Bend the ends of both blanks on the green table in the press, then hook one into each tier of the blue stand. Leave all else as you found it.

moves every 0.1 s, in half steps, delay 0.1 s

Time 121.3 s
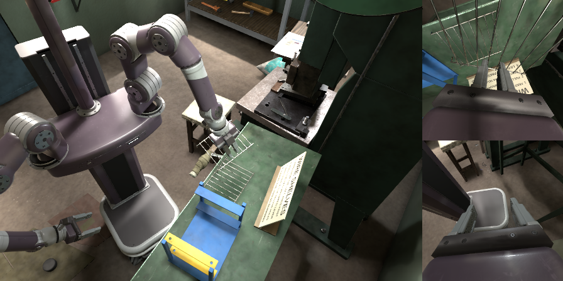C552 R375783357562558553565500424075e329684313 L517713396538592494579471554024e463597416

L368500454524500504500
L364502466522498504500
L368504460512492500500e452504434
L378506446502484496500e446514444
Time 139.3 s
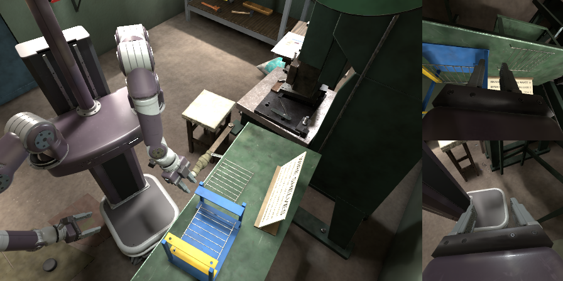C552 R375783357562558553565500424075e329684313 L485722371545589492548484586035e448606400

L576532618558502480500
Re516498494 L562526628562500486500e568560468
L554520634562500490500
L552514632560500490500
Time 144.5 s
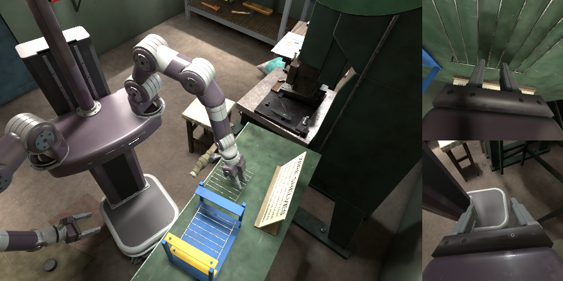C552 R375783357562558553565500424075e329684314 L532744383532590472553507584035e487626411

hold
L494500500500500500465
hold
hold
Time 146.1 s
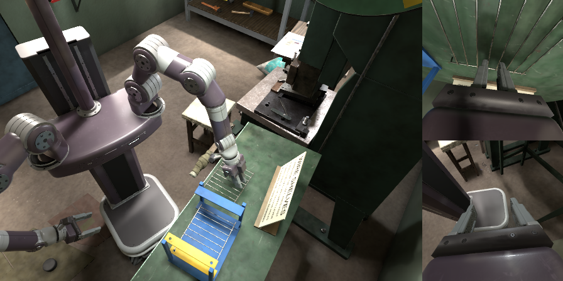C552 R375783357562558553565500424075e329684314 L532744383532591472553507584024e487626411

hold
hold
hold
hold
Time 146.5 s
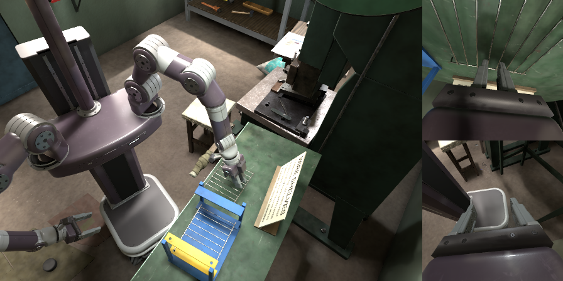C552 R375783357562558553565500424075e329684314 L532744383532591472553507584024e487626411

hold
hold
hold
hold
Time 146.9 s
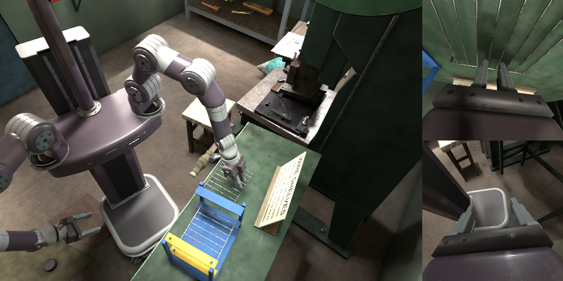C552 R375783357562558553565500424075e329684314 L532744383532591472553507584024e487626411

hold
hold
hold
L494472500
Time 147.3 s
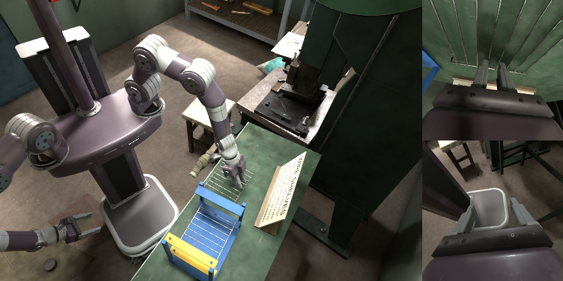C552 R375783357562558553565500424075e329684314 L532744383532591472553507584024e487626411

L494440502
L496414504502502498500
L498402508
L496396508502500498500
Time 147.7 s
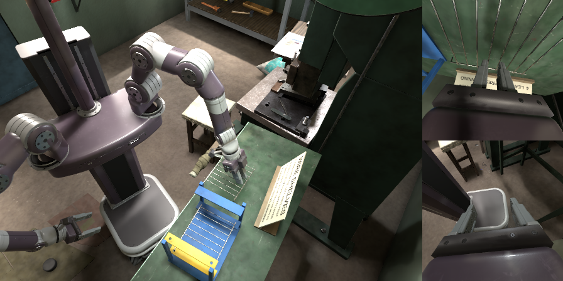C552 R375783357562558553565500424075e329684314 L532731384533590472554506584024e484612413

L490396506502498498500
L480396500502496494500
L466400496500494492500
L452406492498492492500
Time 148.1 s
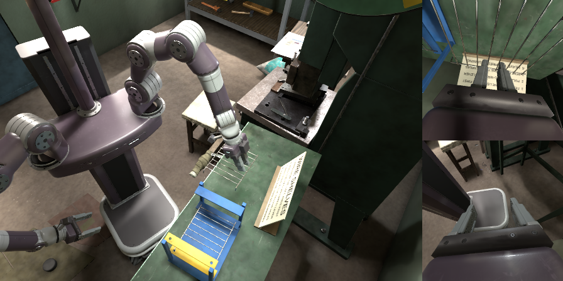C552 R375783357562558553565500424075e329684314 L531708384536590474553504585024e473594416

L442414484498490490500
L438430462498488490500
L438444440498490494500
L444464420500494498500e486496472
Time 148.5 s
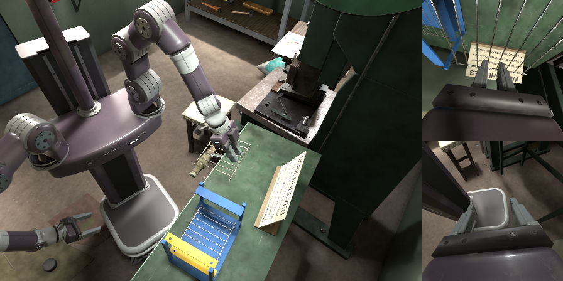C552 R375783357562558553565500424075e329684314 L520691379544586476546501589024e453588422

L454480404502498500500
L464494396502500502500
L468502394502502504500
L472506394502502504500
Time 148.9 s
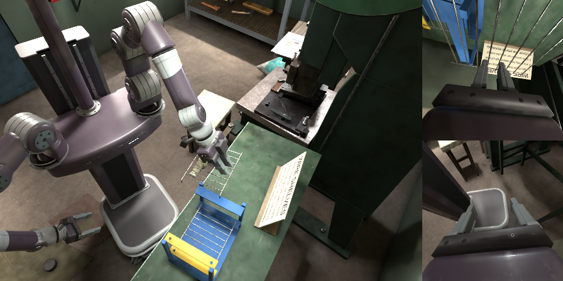C552 R375784357562558553565500424075e329684314 L513687359545587479544500590024e453589412

L474510394502504504500
L476512394502504506500
L476512394504504506500
L476510394504504506500
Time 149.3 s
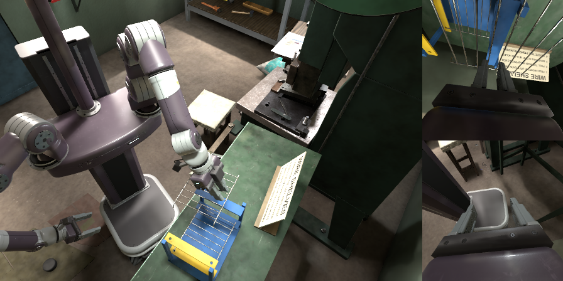C552 R375783357562558553565500424075e329684314 L509688337541589481545499589024e456595396

L478510400502504504500
L484506438
L490504478498502502500
hold
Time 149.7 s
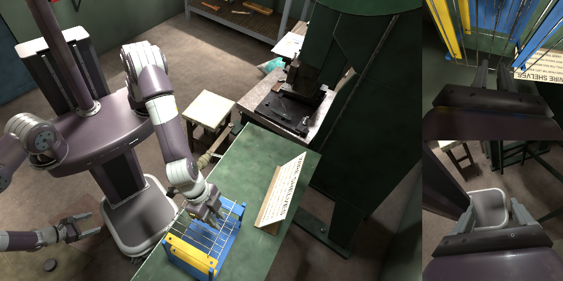C552 R375784357562558553565500424075e329684314 L506690321538590482547498588024e457600387

L496500502500500500500
L496500500
hold
hold
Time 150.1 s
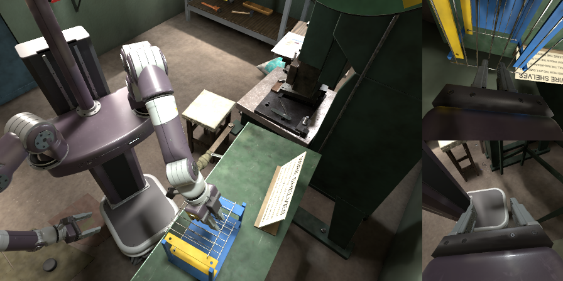C552 R375783357562558553565500424075e329684314 L506690321538591481547498588024e457600387

hold
hold
hold
hold
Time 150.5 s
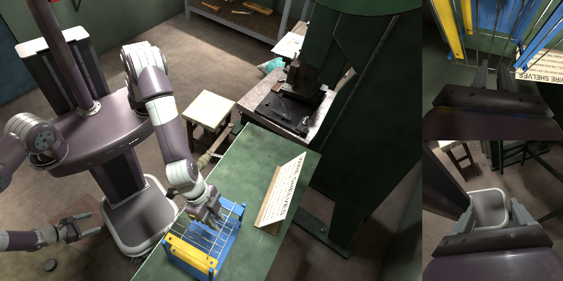C552 R375783357562558553565500424075e329684314 L506690321538591481547498588024e457600387

hold
hold
hold
hold
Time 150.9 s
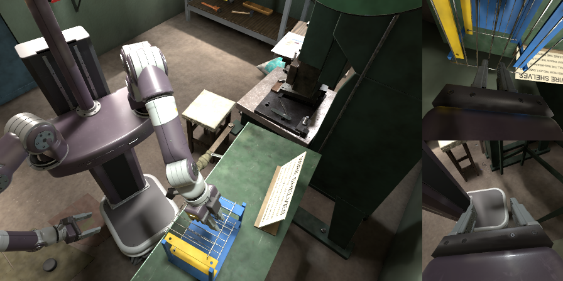C552 R375784357562558553565500424075e329684314 L506690321538591481547498588024e457600387

hold
hold
hold
hold
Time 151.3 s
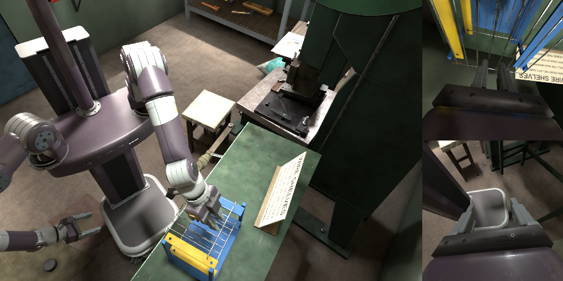C552 R375783357562558553565500424075e329684314 L506690321538591481547498588024e457600387

hold
hold
hold
hold
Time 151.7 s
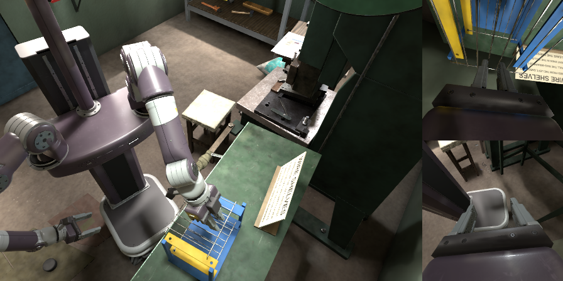C552 R375784357562558553565500424075e329684314 L506690321538591481547498588024e457600387

hold
hold
hold
hold
